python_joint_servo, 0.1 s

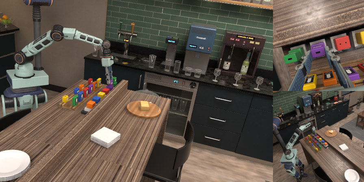R joints -38 46 33 64 -30 66 31, 424 536 123, 15 12 -98, 63 -78 0, 39. Torso joints 452. Base. Camera 2030 -442 842, -73 57 -39, 57 81 12
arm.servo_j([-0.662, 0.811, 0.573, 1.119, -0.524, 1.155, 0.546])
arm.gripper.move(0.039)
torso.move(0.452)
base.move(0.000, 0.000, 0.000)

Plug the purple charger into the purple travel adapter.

arm.servo_j([-0.665, 0.848, 0.566, 1.113, -0.523, 1.141, 0.542])
arm.gripper.move(0.000)
